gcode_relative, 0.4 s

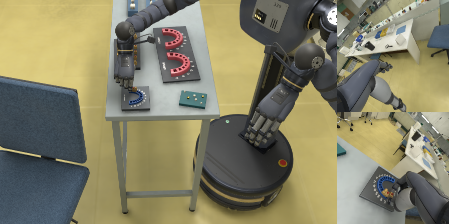R 535 -288 44, 1 3 -100, 67 74 2, 3, tips 15 34 124, 16 59 125, 6 44 69, -10 41 61, -22 40 55. L 534 298 334, 0 0 -100, -100 0 0, 96, tips 15 12 123, 21 -106 124, 4 -106 125, -13 -107 122, -28 -104 102. Base. Camera 1223 611 1178, -47 -46 -75, -73 69 3

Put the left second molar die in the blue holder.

T1 G91 G1 X-0.4 Y0.3 Z-3.4 A0.0 B0.0 C0.0 S0.0
